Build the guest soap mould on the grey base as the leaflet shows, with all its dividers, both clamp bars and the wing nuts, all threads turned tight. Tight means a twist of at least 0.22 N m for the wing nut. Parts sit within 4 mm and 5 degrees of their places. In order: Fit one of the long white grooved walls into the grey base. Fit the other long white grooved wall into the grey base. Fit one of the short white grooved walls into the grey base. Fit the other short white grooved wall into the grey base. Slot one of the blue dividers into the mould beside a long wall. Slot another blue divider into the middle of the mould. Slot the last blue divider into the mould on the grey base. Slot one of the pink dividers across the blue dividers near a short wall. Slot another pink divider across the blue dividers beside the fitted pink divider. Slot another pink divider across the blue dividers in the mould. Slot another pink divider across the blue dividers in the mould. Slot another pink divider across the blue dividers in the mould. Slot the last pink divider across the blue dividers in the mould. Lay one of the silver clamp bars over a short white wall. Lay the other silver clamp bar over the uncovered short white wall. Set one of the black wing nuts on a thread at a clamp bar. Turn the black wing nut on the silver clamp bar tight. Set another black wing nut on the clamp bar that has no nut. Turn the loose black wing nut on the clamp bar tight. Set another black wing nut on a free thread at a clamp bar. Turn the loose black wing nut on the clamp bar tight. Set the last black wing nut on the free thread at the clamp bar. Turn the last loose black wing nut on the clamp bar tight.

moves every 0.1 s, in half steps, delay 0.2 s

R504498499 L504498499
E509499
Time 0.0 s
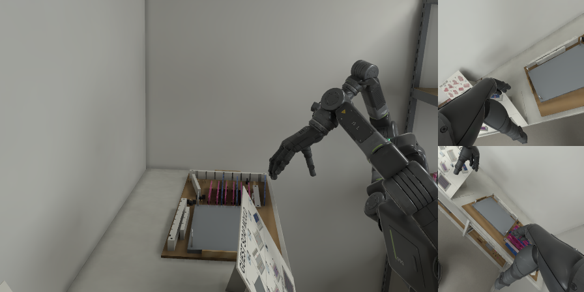C515 R601579630500600500401500483096t515488623i521606624m504606625r487607622l472604602e662591665 L554594544500600500599500517096t515512623i521394624m504394625r487393622l472396602e610582485

E532496
E565491
E599486
L501498498 E626482
E642480
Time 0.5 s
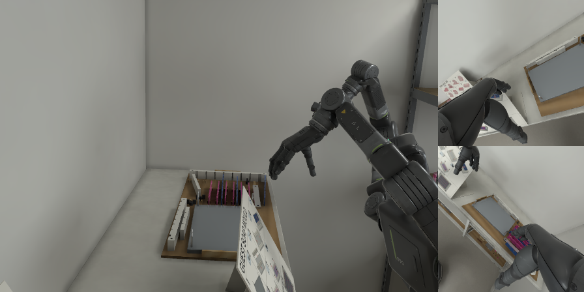C515 R601579630500600500401500483096t515488623i521606624m504606625r487607622l472604602e662591665 L554594544500600500599500517096t515512623i521394624m504394625r487393622l472396602e610582485

E643481
E629483
E602486
E565491
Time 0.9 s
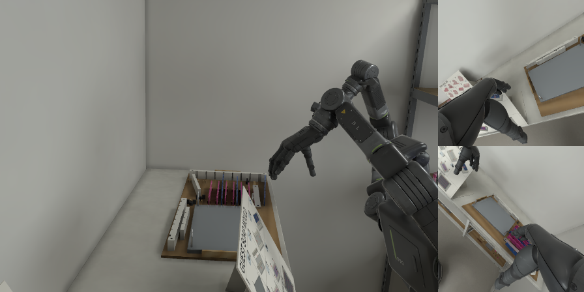C515 R601579630500600500401500483096t515488623i521606624m504606625r487607622l472604602e662591665 L554594544500600500599500517096t515512623i521394624m504394625r487393622l472396602e610582485

hold
hold
hold
hold
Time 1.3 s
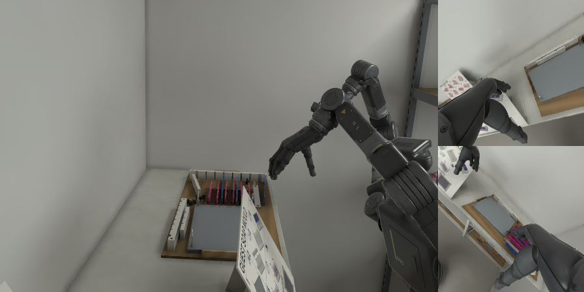C515 R601579630500600500401500483096t515488623i521606624m504606625r487607622l472604602e662591665 L554594544500600500599500517096t515512623i521394624m504394625r487393622l472396602e610582485

hold
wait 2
E488508
E462525
E427548
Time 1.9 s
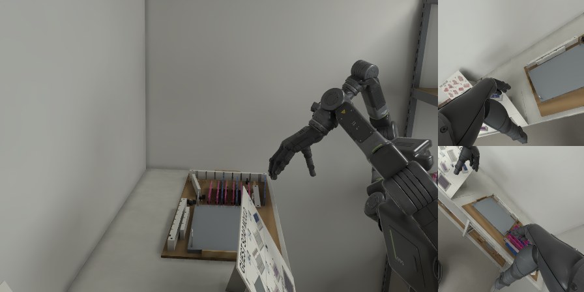C515 R601579630500600500401500483096t515488623i521606624m504606625r487607622l472604602e662591665 L554594544500600500599500517096t515512623i521394624m504394625r487393622l472396602e610582485

E394570
E371585
E363590
E370585
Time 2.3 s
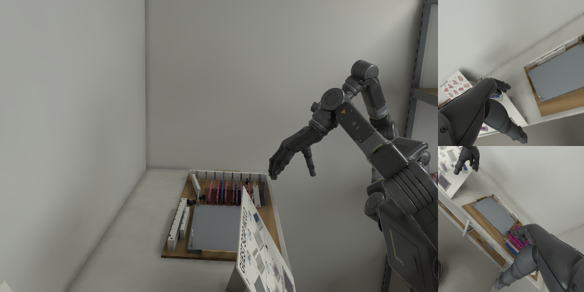C515 R601579630500600500401500483096t515488623i521606624m504606625r487607622l472604602e662591665 L554594544500600500599500517096t515512623i521394624m504394625r487393622l472396602e610582485

E391571
E426548
hold
hold
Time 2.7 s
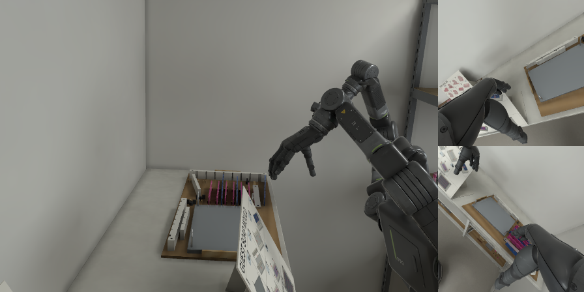C515 R601579630500600500401500483096t515488623i521606624m504606625r487607622l472604602e662591665 L554594544500600500599500517096t515512623i521394624m504394625r487393622l472396602e610582485

hold
hold
hold
hold
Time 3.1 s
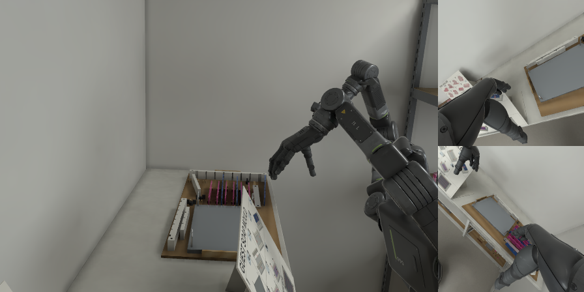C515 R601579630500600500401500483096t515488623i521606624m504606625r487607622l472604602e662591665 L554594544500600500599500517096t515512623i521394624m504394625r487393622l472396602e610582485

hold
R504492499 L506490498e495500504
R508478498501500502500e504484505 L508476500501500502500e487500506
R512462499e507466511 L513458501e484490511
R512448499e509450510 L510446499501500502500e487480514
R510438499499500502500e512440505 L508436498e491472521
R504440499e509440504 L504440499e496472522
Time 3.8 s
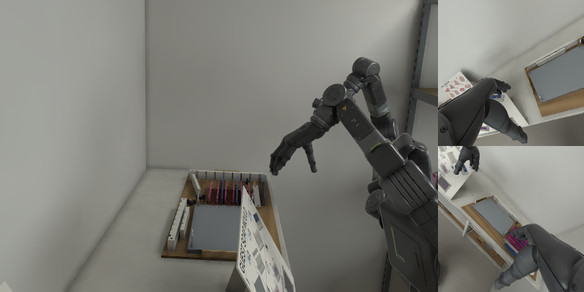C515 R602576630499600500401499483096t515488623i521606624m504606625r487607622l472604602e663588666 L555590544500600500599500517096t515512623i521394624m504394625r487393622l472396602e608581486

R501448498e510444506 L501450498e499472519
R499456498e508448508 L499456498e501470512
R499456498e510446506 L499458498e502470514
R499456498e508448506 L499458498e502470514
